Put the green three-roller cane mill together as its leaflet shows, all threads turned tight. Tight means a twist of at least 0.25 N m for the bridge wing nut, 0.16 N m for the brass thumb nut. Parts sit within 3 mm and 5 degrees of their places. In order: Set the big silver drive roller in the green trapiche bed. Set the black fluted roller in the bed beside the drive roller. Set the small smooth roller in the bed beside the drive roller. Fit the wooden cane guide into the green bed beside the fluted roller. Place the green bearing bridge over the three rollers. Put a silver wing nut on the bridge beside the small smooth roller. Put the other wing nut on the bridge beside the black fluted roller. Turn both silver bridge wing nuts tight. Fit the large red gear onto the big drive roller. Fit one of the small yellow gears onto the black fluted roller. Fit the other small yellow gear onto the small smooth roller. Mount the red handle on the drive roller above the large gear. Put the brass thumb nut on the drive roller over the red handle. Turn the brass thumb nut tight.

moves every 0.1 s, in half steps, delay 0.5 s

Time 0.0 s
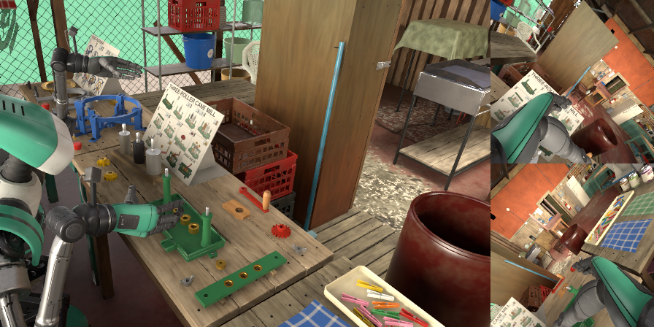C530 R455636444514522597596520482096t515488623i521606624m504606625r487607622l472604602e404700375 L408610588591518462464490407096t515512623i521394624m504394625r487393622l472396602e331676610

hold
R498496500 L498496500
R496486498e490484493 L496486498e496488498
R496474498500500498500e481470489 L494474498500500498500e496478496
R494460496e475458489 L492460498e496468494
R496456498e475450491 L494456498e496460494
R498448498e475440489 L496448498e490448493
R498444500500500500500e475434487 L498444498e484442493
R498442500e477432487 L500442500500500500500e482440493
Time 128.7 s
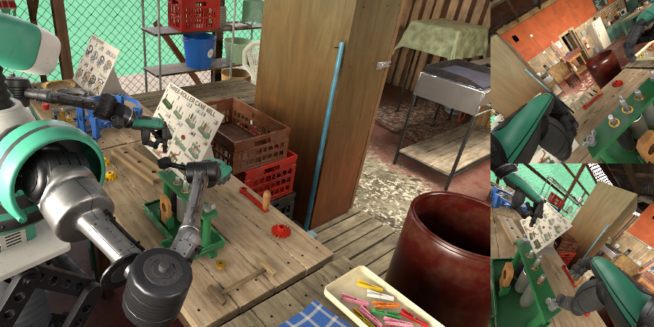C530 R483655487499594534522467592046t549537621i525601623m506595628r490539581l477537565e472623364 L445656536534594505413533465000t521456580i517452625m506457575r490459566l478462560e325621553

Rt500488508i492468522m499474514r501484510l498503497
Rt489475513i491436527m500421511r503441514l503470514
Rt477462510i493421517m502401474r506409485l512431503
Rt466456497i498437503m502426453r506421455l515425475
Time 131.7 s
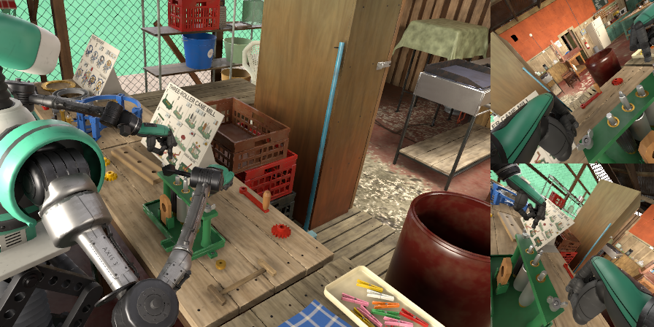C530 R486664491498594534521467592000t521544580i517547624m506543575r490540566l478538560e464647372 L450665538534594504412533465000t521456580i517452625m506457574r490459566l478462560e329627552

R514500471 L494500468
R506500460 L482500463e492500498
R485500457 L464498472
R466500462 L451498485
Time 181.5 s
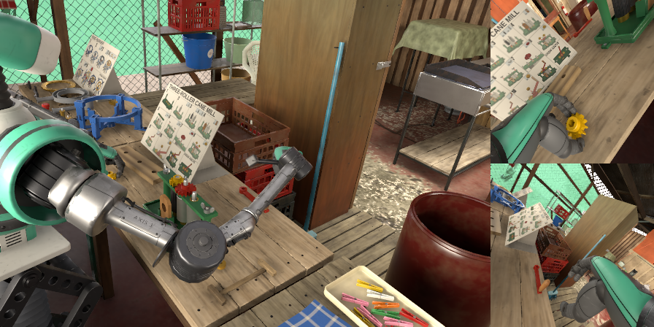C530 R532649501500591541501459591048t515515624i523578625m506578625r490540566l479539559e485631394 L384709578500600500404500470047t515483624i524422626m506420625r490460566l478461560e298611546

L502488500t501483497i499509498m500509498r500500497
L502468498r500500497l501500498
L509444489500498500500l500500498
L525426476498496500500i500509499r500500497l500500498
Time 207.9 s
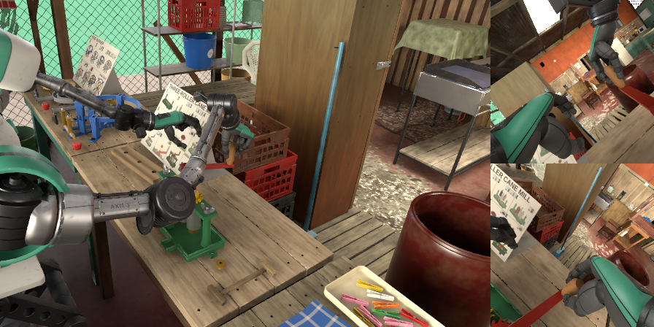C530 R496646523487599504564505577017t515530624i523561625m506562625r490543556l478542551e465626425 L465650547557579523427562470046t515484624i523422626m507423625r490459566l479461560e339602544

hold
R498496500
hold
hold
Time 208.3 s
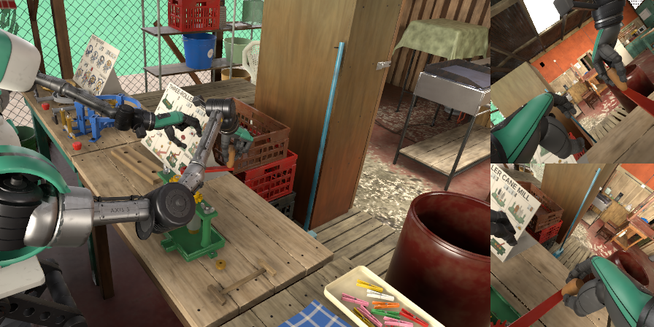C530 R497649522489599506565503576017t515530624i523561625m506562625r490543556l478542551e466629423 L465650547557579523427562470046t515484624i523422626m507423625r490459566l479461560e339602544

hold
R500506498
R500514498502500502500
R500516498504500502500
R500514498
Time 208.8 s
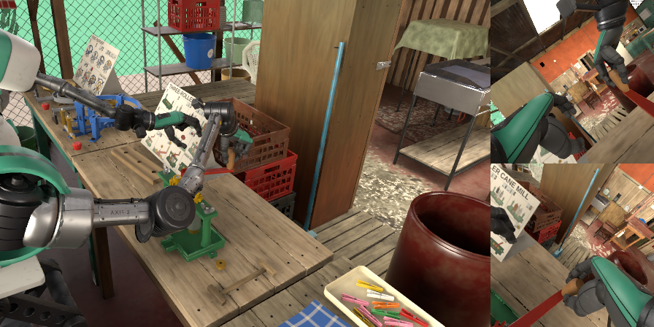C530 R497650522490599507565502576017t515530624i523561625m506562625r490543556l478542551e466630422 L465650547557579523427562470046t515484624i523422626m507423625r490459566l479461560e339602544

R502510498502500500500
hold
R500500500500500498500
R496498502
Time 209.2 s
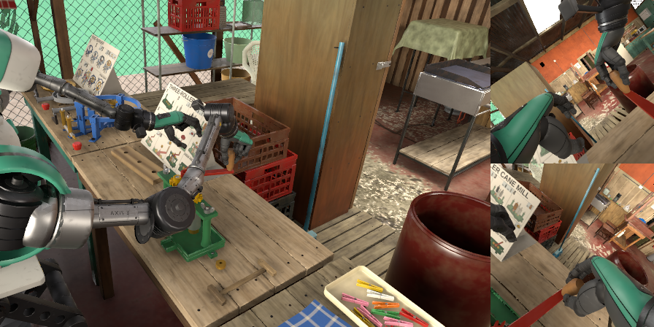C530 R497652522489599508565501576017t515530624i523561625m506562625r490543556l478542551e465632421 L465650547557579523427562470046t515484624i523422626m507423625r490459566l479461560e339602544

R496498500498500498500
R496498496
R500498496
R502500494498502498500
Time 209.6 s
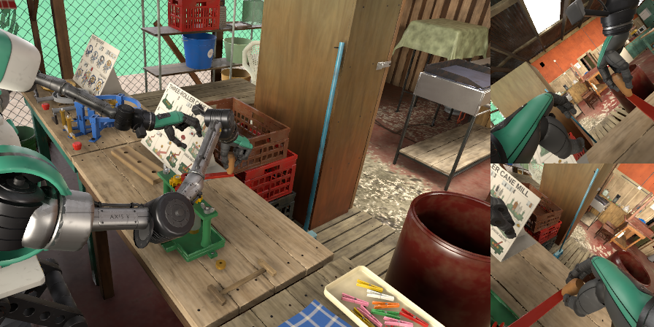C530 R497654522489599509565500576017t515530624i523561625m506562625r490543556l478542551e465633421 L465650547557579523427562470046t515484624i523422626m507423625r490459566l479461560e339602544

R505500488498508498500
R503500486498512498500
R496502506498494498500
R490500529496476496500
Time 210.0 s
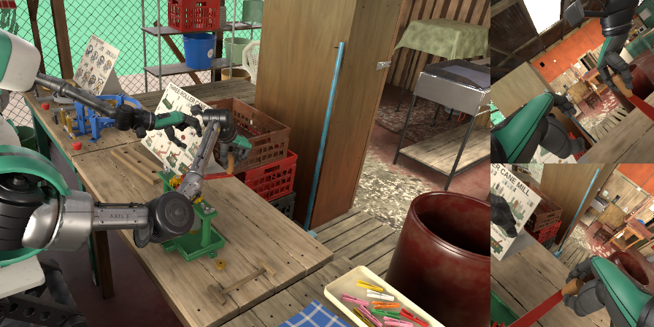C530 R496654522491599508565500576017t515530624i523561625m506562625r490543556l478542551e465633421 L465650547557579523427562470046t515484624i523422626m507423625r490459566l479461560e339602544

R493500520496484496500
R500502496498504498500
R505502486500512500500
hold
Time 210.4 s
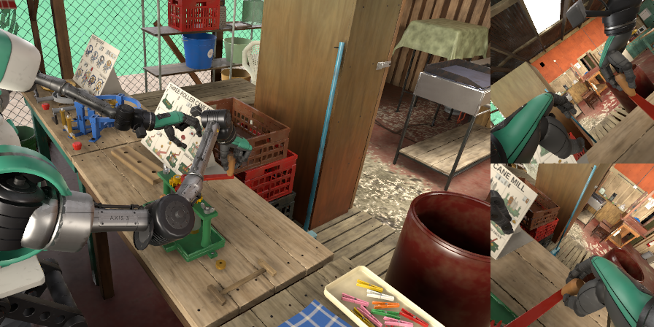C530 R497655521493600507567500574017t515530624i523561625m506562625r490543556l478542551e465634420 L465650547557579523427562470046t515484624i523422626m507423625r490459566l479461560e339602544

hold
hold
hold
hold
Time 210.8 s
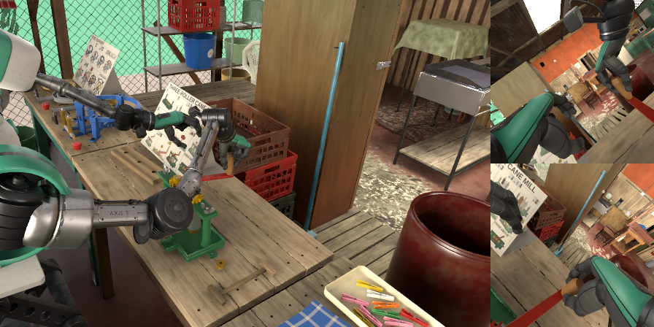C530 R496656522494600505564500577017t515530624i523561625m506562625r490543556l478542551e465633422 L465650547557579523427562470046t515484624i523422626m507423625r490459566l479461560e339602544

R500498500502496498500
R500502502504494498500
R500504498494502494500
R500502496484510493500
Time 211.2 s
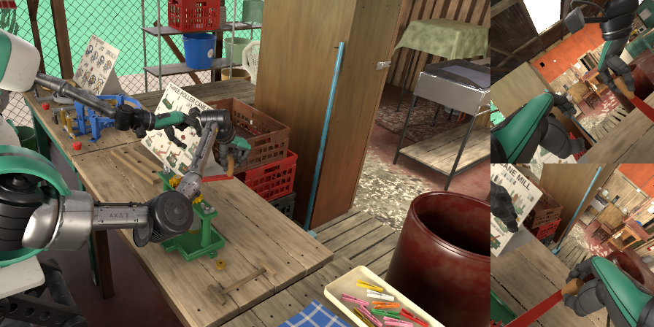C530 R497656522494600505565500576017t515530624i523561625m506562625r490543556l478542551e465633422 L465650547557579523427562470046t515484624i523422626m507423625r490459566l479461560e339602544

R496500504486504495500
R494502508496494498500e500488508
R500502498508496502500
R507500484516504505500
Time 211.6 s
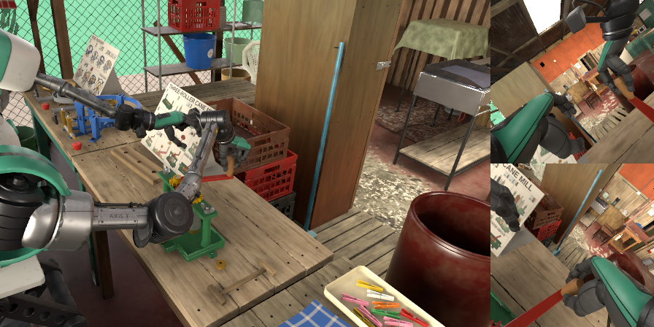C530 R497657522495600506563499577017t515530624i523561625m506562625r490543556l478542551e465633421 L465650547557579523427562470046t515484624i523422626m507423625r490459566l479461560e339602544

R505500488513504509500
R500498500507498510500
hold
hold
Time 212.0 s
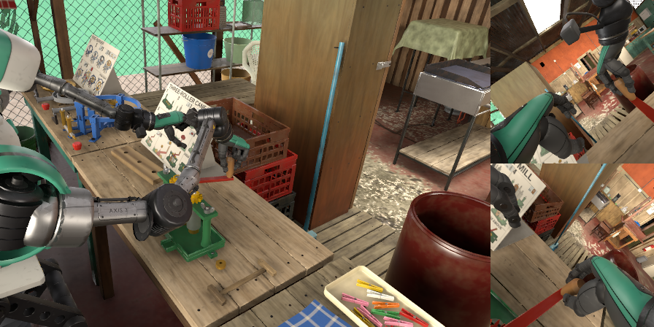C530 R496658523498600499564502577017t515530624i523562625m506562625r490543556l478542551e465631423 L465650547557579523427562470046t515484624i523422626m507423625r490459566l479461560e339602544

hold
hold
hold
R503498482502516504500
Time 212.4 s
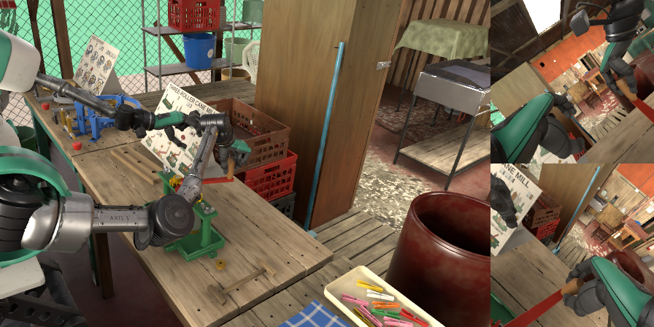C530 R497658522493600506565499576017t515530624i523562625m506562625r490543556l478542551e465634420 L465650547557579524427562470046t515484624i523422626m507423625r490459566l479461560e339602544

R508498467502528506500
R506498474502522504500
R501496488
R500496498500502500500
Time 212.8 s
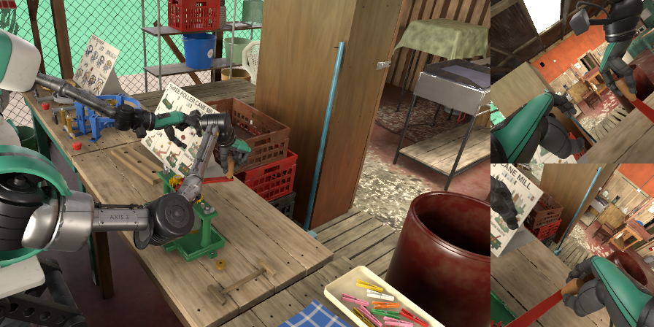C530 R497658522493600507565499576017t515530624i523562625m506562625r490543556l478542551e465634420 L465650547557579523427562470046t515484624i523422626m507423625r490459566l479461560e339602544

R498496500
hold
R498498500t501518494i499490497m500492497
Rt500506498i500497499m500497499
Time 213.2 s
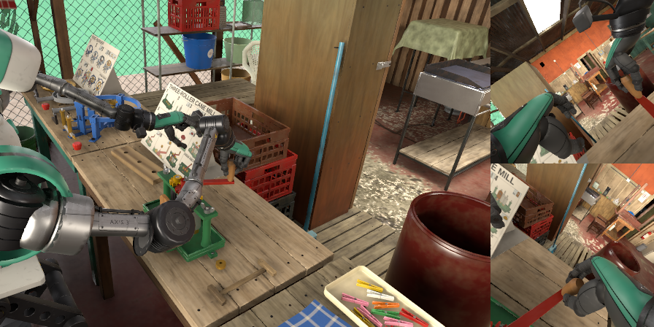C530 R498658517492599509574500567017t515530624i523562625m506562625r490543556l478542551e466637417 L465650547557579523427562470046t515484624i523422626m507423625r490459566l479461560e339602544

Rt500499500i500501500m500501500
Rt500499500i499501500m500501500
Rt500498500i499502500m500502500
Rt500498500i500502500
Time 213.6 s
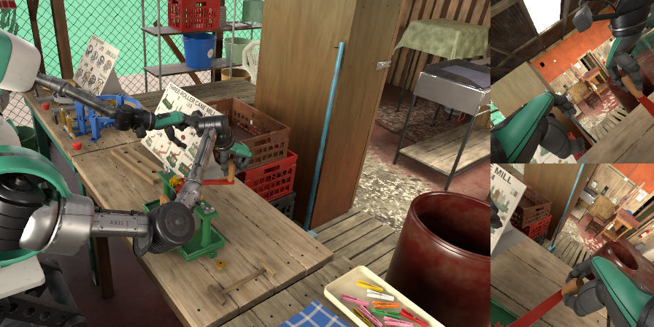C530 R498658518492599509575500567018t515530624i524562625m506563625r490543556l478542551e466636417 L465650547557579523427562470046t515484624i523422626m507423625r490459566l479461560e339602544

Rt500495500i500506500m500505499r500499501l500499501
Rt500494500i500508500m500507499r500499502l501497503
Ri500506500m501507499r500498506l500499504
Rm501503500r500499504l500499503
R500496498r500497504l500500506
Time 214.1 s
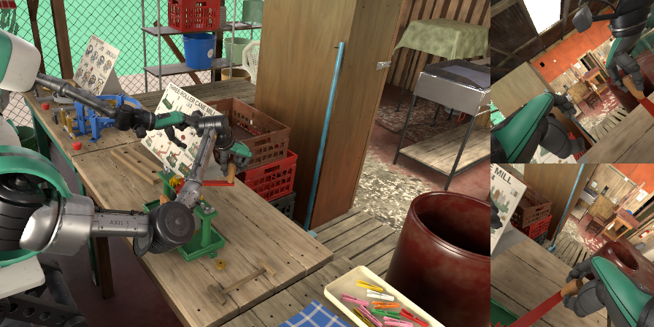C530 R498658518492599509575500567023t515527624i523565626m506566626r490543556l478542551e466636417 L465650547557579523427562470046t515484624i523422626m507423625r490459566l479461560e339602544

R500480498m500499500r500499505
R500462500m500499500
R500444500
R500442498l501500501 L500500498
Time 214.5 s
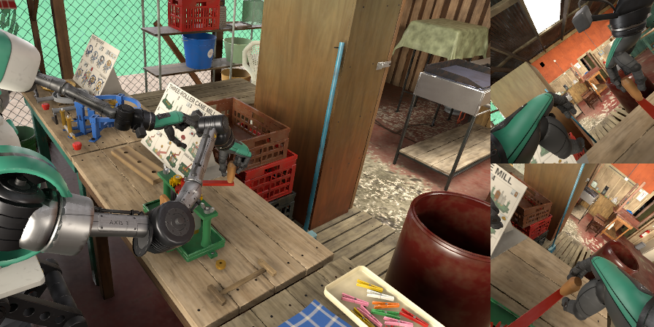C530 R497658518492599509575500567035t515522624i523572626m506573625r490541559l478540554e466636417 L465650547557579523427562470046t515484624i523422626m507423625r490459566l479461560e339602544

R504450492502498498500r500500501 L507498484
R507468484506494498500 L516498465
R518480461516486493500 L528498440
R524484438527476486500 L539500419e558496501
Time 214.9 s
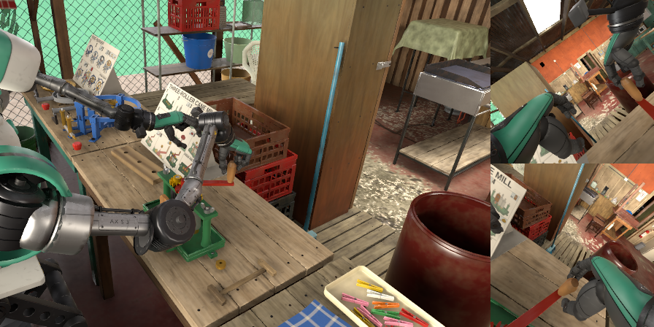C530 R497653518492599509575500567036t515521624i523572626m506572625r490540565l478539559e467634418 L465650547557579523427562470046t515484624i523422626m507423625r490459566l479461560e339602544

R535484414537468480500 L544500405502500498500e572498498
R540480401540462474500e517550351 L546500397502500496500e580502493
R544480397538460470500 L546502397500500496500e583508489
R542480401536460468500 L548500397498500496500e587508483
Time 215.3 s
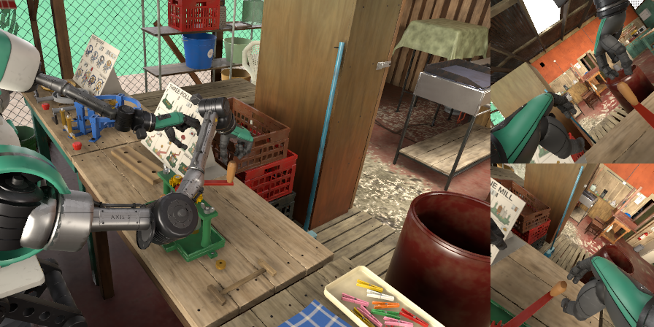C530 R499644514494599514571494570036t515521624i523572626m506572625r490540566l479539560e469634414 L467650540557579523427562470046t515484624i523422626m507423625r490459566l479461560e343602544

R543480409532464470500 L546504399496502498500e587512477
R541478419530468472500 L546504399494502498500e586512471
R532482438521478479500 L546510399492502500500e586514465
R525484456513488487500 L546510399490502505500e584512459
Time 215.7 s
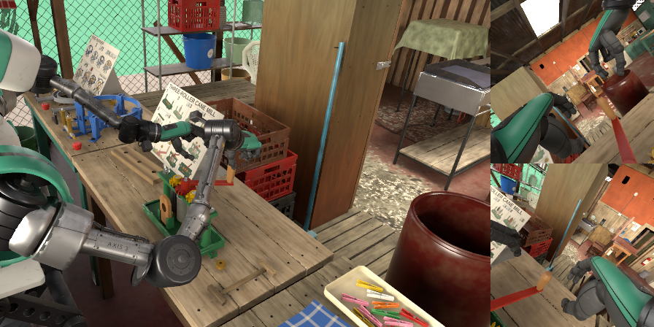C530 R505640498505593536552467579036t515521624i523572626m507572625r490540566l479539560e472644386 L475650523559577524428563471046t515484624i523422626m507423625r490459566l479461560e359602542

R513490479506494496500 L544516401489504511500e577512455
R506496494 L542524403487504517500e575510449
L541536407484502527500e575506443
R500500500 L535554416482502539500e569506440
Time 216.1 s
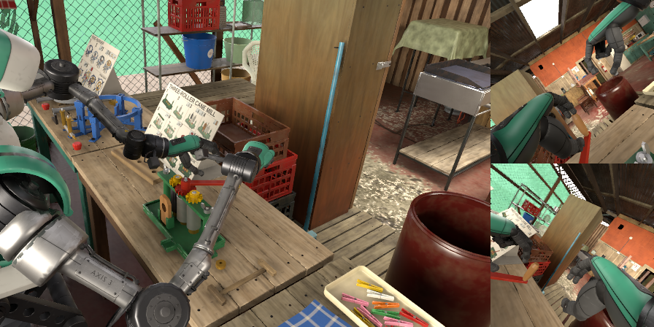C530 R513635481513581557523442578036t515521624i523572626m507572625r490540566l479539560e469644365 L484651501560577521429563469046t515484624i523422626m507423625r490459566l479461560e376605536

L526576438483502549500e559512442
L518590461485502553500e547520447
L507604482487502549500e537532454
L502606494490502541500e528540458
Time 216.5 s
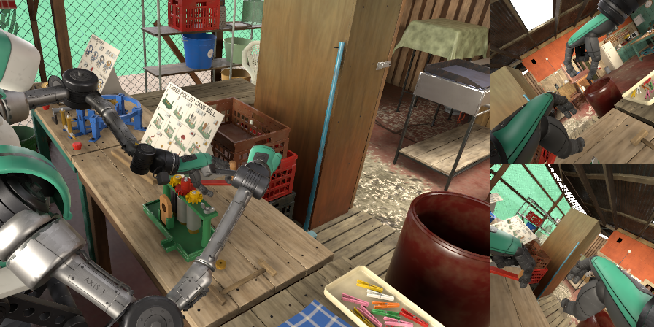C530 R516633477514579560518438577036t515521624i523572626m507572625r490540566l479539560e469644363 L493655480553584513423554466046t515484624i523422626m507423625r490459566l479461560e392607525

L498604502494500528500e518544465
L498592502495500518500e514542469
L498570500499500510500
L500546500
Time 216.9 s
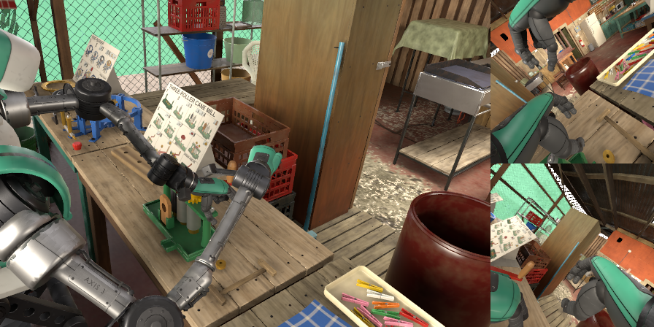C530 R516634477514579560518438577036t515521624i523572626m507572625r490540566l479539560e469644363 L496675468516599503409516463046t515484624i523422626m507423625r490459566l479461560e402611513

L500522502
hold
hold
hold
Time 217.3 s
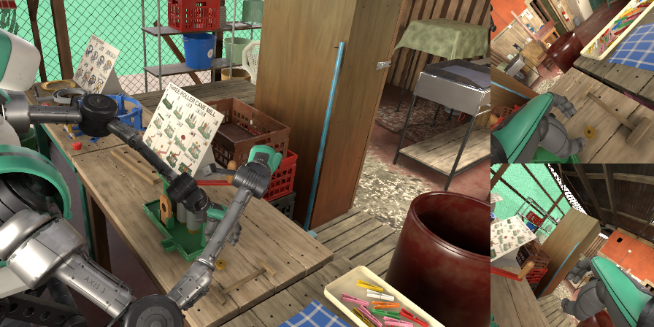C530 R516634477514579560518438577036t515521624i523572626m507572625r490540566l479539560e469644363 L495693468501600500407501462046t515484624i523422626m507423625r490459566l479461560e405619507

hold
hold
hold
L500498498
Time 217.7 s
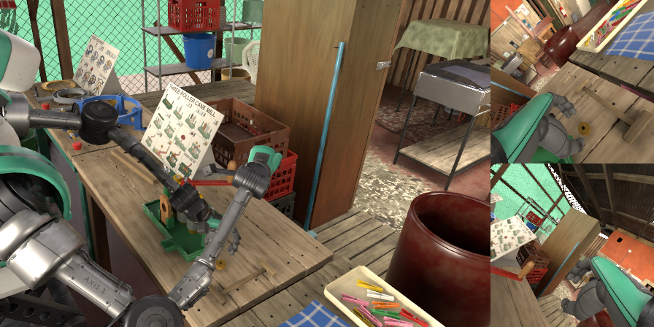C530 R516634477514579560518438577036t515521624i523572626m507572625r490540566l479539560e469644363 L495697468500600501407500462046t515484624i523422626m507423625r490459566l479461560e405621506

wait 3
L500514498e498518496
L502530496e495538490
L500542496e493548486
L500542498e491546485
L500536502e491538487
L498526502e493528490
L498514500
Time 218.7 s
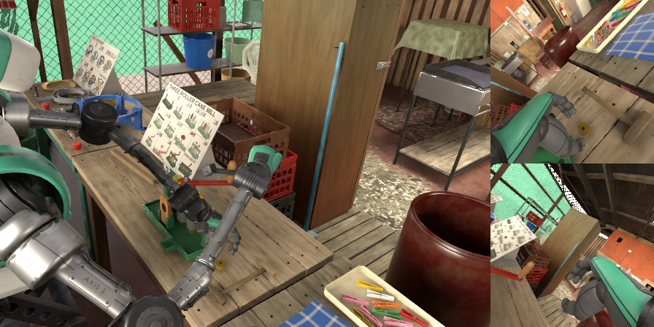C530 R516634477514579560518438577036t515521624i523572626m507572625r490540566l479539560e469644363 L495699468500600501407500463046t515484624i523422626m507423625r490459566l479461560e405624505

hold
hold
hold
hold
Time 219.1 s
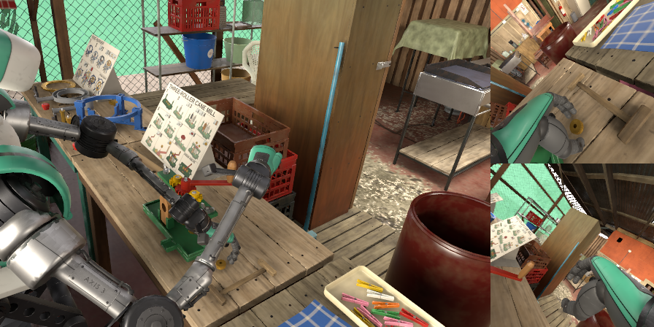C530 R516633477514579560518438577036t515521624i523572626m507572625r490540566l479539560e469644363 L496707467500600500407500463046t515484624i523422626m507423625r490459566l479461560e403632502

hold
L498498500t500497500i500503500m500503500e496510500
Lt500494500i500505500m500505500
L500498500i500505500m500505500
Lt500496500i500505500m500505500
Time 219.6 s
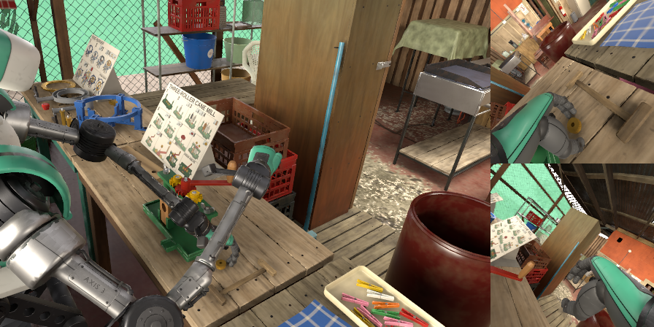C530 R516634477514579560518438577036t515521624i523572626m507572625r490540566l479539560e469644363 L496708467500600500407501463046t515484624i523422626m507423625r490459566l479461560e403633502

Lt500496500i500505500m500505500
Li500505500m500505500
Lt500496500i500506500m500506500
Lt500496500i500506500m500506500
Lt500496500i500506500m500506500
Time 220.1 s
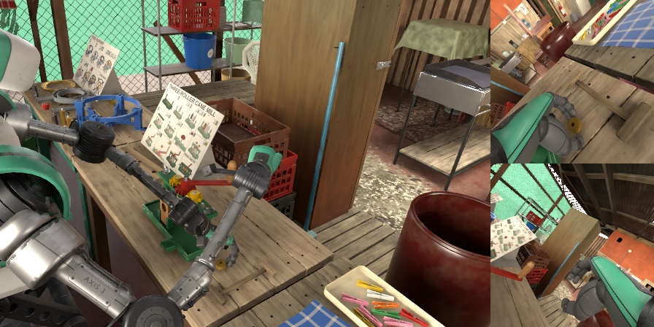C530 R516634477514579560518438577036t515521624i523572626m507572625r490540566l479539560e469644363 L496707467500600500407500463036t515478624i523427626m507428625r490459566l479461560e402634502

Lt500501500i500506500m500500499
Lt500496499i500502499m500503498
Lt500488497i499504498m499506497r500500498l500500498
Lt501484496i499505498m499508498r500500497
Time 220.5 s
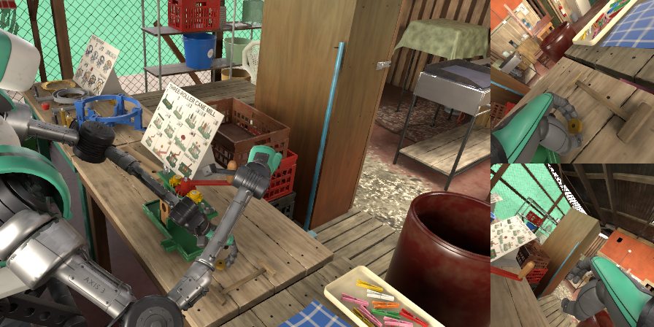C530 R516634477514579560518438577036t515521624i523572626m507572625r490540566l479539560e469644363 L496707467500600500407501463027t515475624i523434626m507433626r490459566l479461560e402634502

Ll500500497
L498496500r500500497l501500497
L498484500r500500497e496504504
L498472496t501487497i499506498l501500498e492508506
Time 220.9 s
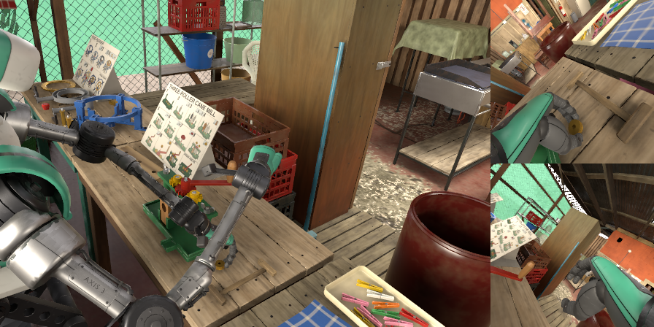C530 R516634477514579560518438577036t515521624i523572626m507572625r490540566l479539560e469644363 L496707467500600500407500463024t515475624i524437625m506435625r490459566l479461559e402634502

L489464483r500500497l500500498e492504508
L476460467t501486497i499507498l500500498
L459446452t501484496i499507498m500508497r500500497l500500498
L447434445500498502500t501482495i499508497m500509496l500499498
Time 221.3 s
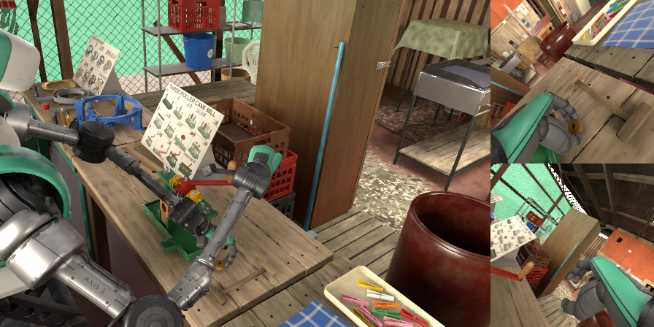C530 R516634477514579560518438577036t515521624i523572626m507572625r490540566l479539560e469644363 L495707467500600500407500463022t515473624i524437625m506435626r490460562l479461556e402634502

L439422450500492502500t501481494i499509497m500510496r499499498
L436416464500484502500l500499499e499476518
L437408486500476502500l500499499e499470522
L438406508500472502500r500499499e500458526
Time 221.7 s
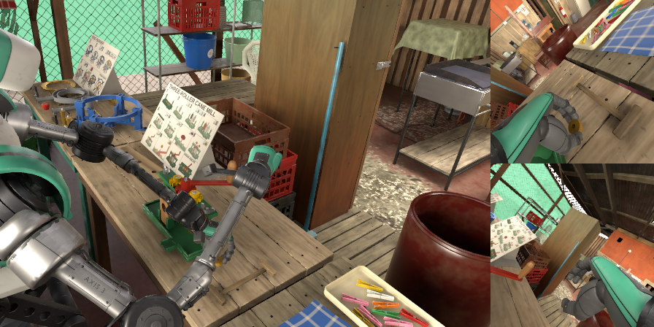C530 R516634477514579560518438577036t515521624i523572626m507572625r490540566l479539560e469644363 L492700463501600500407501463022t515474624i524437625m506436626r491460559l479461554e400634505

L444410533500468502500e492458533
L451414555500468502500e484462537
L462424574500468502500t501482495r500498499l500499499e474470542
L469432588500470502500e468472542
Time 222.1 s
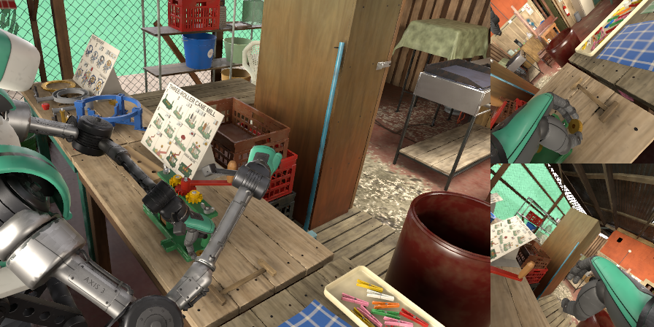C530 R516634477514579560518438577036t515521624i523572626m507572625r490540566l479539560e469644363 L479684454501600500410501455022t515473624i524437625m506436626r490459557l479459552e400630510

L478440598500470502500e464474542
L482448603500472502500e462476540
L486458607500472502500e460480538
L491464609500474502500
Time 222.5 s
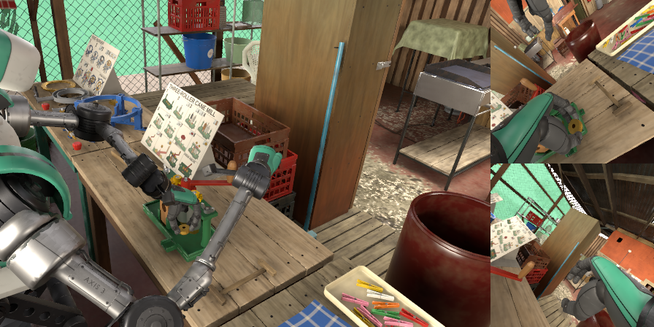C530 R516634477514579560518438577036t515521624i523572626m507572625r490540566l479539560e469644363 L468666462501600500422501437022t515473624i524437625m506436626r490458556l478459551e396622517

L495474613500476502500
L499484608500476500500
L499504590502480500500
L500522564502484500500
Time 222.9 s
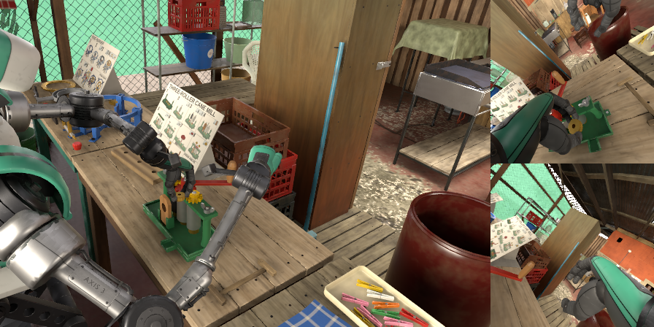C530 R516634477514579560518438577036t515521624i523572626m507572625r490540566l479539560e469644363 L465654482501600500437500422022t515473624i524437625m506436626r490457556l478458551e389618526

L500534534
L501532512
L500520500
hold
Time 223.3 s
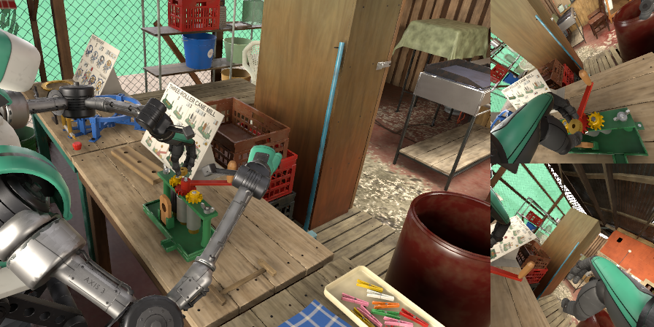C530 R516634477514579560518438577036t515521624i523572626m507572625r490540566l479539560e469644363 L465650507500600500453500412022t515473624i524437625m506436626r490457556l478458551e381616532

L500500498
Le502492500
hold
hold
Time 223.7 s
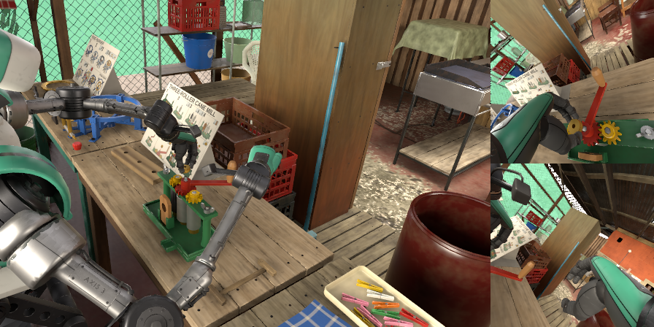C530 R516634477514579560518438577036t515521624i523572626m507572625r490540566l479539560e469644363 L465656511500600500456500410022t515473624i524437625m506436626r490457556l478458551e380619532

hold
hold
L500504500
L500508502
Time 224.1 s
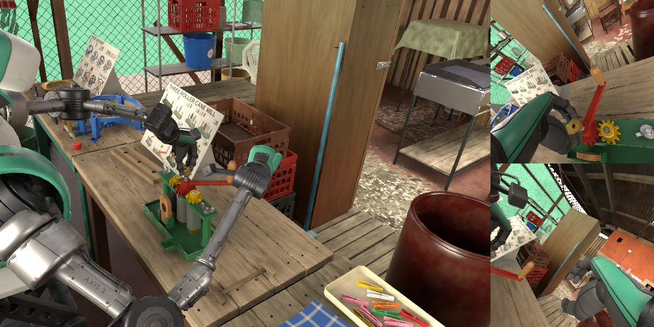C530 R516633477514579560518438577036t515521624i523572626m507572625r490540566l479539560e469644363 L465657511500600500456500410022t515473624i524437625m506436626r490457556l478458551e380618532

L500512502500500502500
L500510502
L502508500
L502506500
L500504500
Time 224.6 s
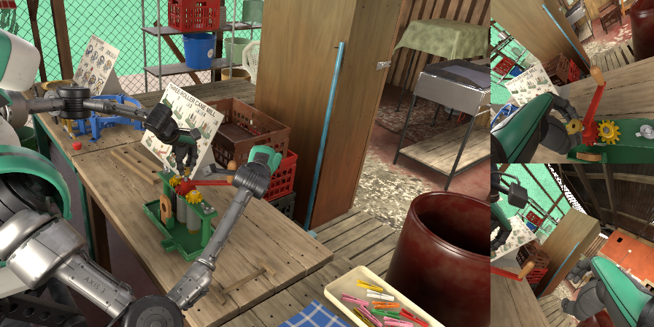C530 R516634477514579560518438577036t515521624i523572626m507572625r490540566l479539560e469644363 L465657511500600500456500410022t515473624i524437625m506436626r490457556l478458551e380618532

L498502502
L498502500
L498502498
L498502498
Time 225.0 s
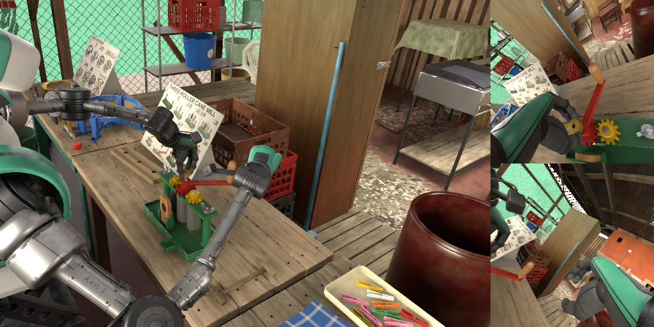C530 R516634477514579560518438577036t515521624i523572626m507572625r490540566l479539560e469644363 L465659511499600500456500410022t515473624i524437625m506436626r490457556l478458551e380619532

L500502500
L500502500
hold
hold
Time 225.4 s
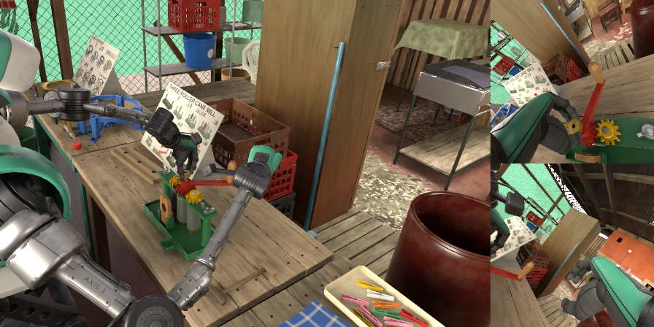C530 R516634477514579560518438577036t515521624i523572626m507572625r490540566l479539560e469644363 L465660511499600500456500410022t515473624i524437625m506436626r490457556l478458551e380619532

hold
hold
L498500498
L500502498502500500500
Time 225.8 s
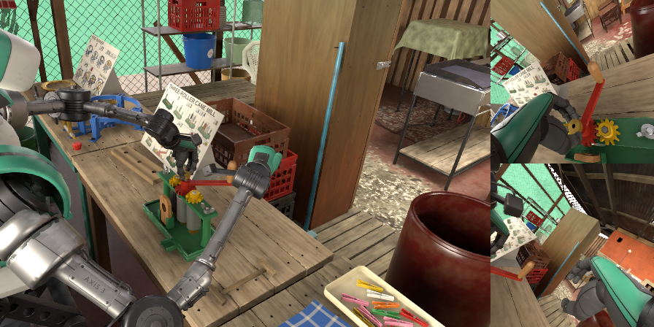C530 R516634477514579560518438577036t515521624i523572626m507572625r490540566l479539560e469644363 L465661511499600500456500410022t515473624i524437625m506436626r490457556l478458551e380620532

L500504498
L500504498500508500500
L498500496500546500500
L498500496500588500500e428490536
